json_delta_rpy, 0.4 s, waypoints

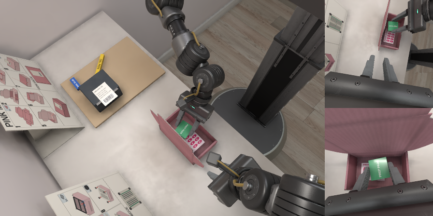R 466 -75 83, 56 11 -82, 18 -98 -1, 47. L 525 101 227, -1 -42 -91, -100 1 0, 23. Base. Camera 658 107 864, -22 -34 -91, -74 67 -7

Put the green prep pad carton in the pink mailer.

{"right": {"position": {"x": 8.7, "y": 42.8, "z": -5.5}, "rotation": {"roll": -0.6, "pitch": -0.4, "yaw": -11.2}, "grip": 0.40}, "left": {"position": {"x": -0.1, "y": -0.1, "z": 0.0}, "rotation": {"roll": 0.0, "pitch": 0.1, "yaw": 0.0}}, "base": {"forward": -0.2, "left": 0.0, "turn_left": 0.0}}
